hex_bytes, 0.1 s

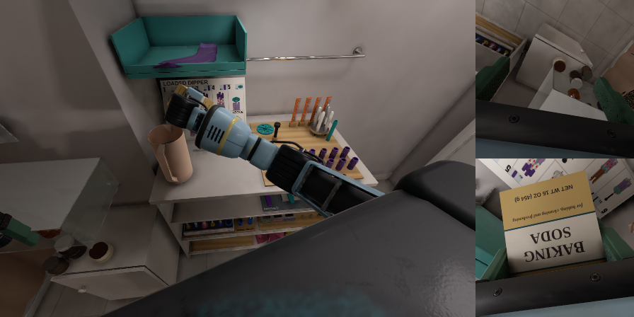R -161 338 608, -9 42 91, -50 77 -40, 87. L -454 362 119, 0 100 0, -93 0 -37, 110. Base. Camera 642, 0 71 70, 100 0 0

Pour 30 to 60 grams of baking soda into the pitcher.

9028628556DC7E38673A3800800800800800800000800800800
